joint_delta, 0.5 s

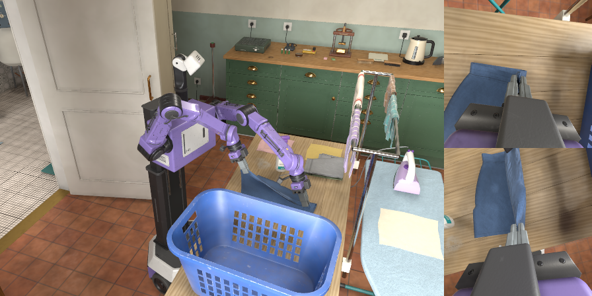R joints 153 2 52 119 -53 -47 96, 423 32 986, 44 9 -89, 19 -98 0, 3. L joints 115 -18 -1 50 16 -47 37, 726 83 903, 41 -3 -91, 15 -98 10, 7. Torso joints 702. Base. Camera 1247 -1195 2032, -53 67 -53, 79 62 -1

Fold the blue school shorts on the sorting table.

R501503498503499501499497 L501498501503499508497501 B500500500
